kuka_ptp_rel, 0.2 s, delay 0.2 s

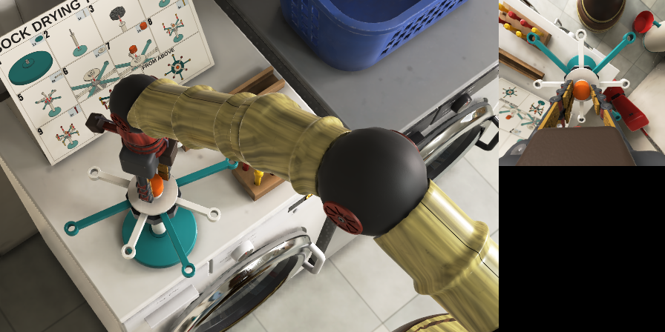R joints 0 17 43 70 0 50 158, 658 1 263, 0 0 -100, -37 93 0, 36. Torso joints 411. Base. Camera 253 343 1496, 22 -35 -91, -78 -62 5

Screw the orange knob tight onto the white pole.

PTP_REL {A1 0.04, A2 -0.09, A3 -0.03, A4 0.04, A5 0.04, A6 0.10, A7 0.09}
GRIP(26.2)
